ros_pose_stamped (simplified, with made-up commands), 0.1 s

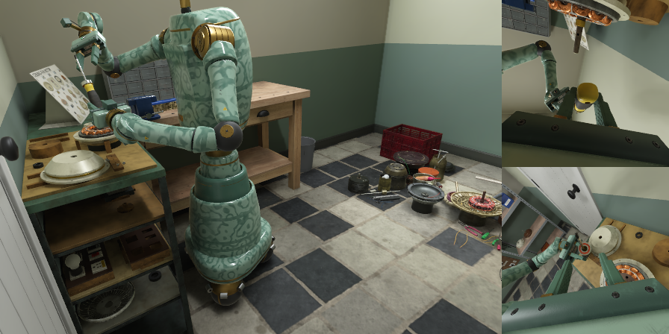R 445 -18 1141, 24 75 -62, 78 -53 -33, 51. L 449 85 1020, 31 -93 21, 95 31 -1, 32. Base. Camera 487 1223 1237, -42 -80 -42, -87 49 -5
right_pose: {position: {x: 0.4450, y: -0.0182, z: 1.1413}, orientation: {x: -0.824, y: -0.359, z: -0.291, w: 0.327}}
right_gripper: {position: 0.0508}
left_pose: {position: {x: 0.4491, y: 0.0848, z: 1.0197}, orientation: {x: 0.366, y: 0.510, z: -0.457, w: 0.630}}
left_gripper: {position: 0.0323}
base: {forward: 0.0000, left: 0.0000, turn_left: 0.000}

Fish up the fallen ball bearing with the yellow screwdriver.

right_pose: {position: {x: 0.4446, y: -0.0123, z: 1.1456}, orientation: {x: -0.817, y: -0.364, z: -0.292, w: 0.338}}
left_pose: {position: {x: 0.4488, y: 0.0847, z: 1.0204}, orientation: {x: 0.366, y: 0.510, z: -0.459, w: 0.629}}
left_gripper: {position: 0.0228}
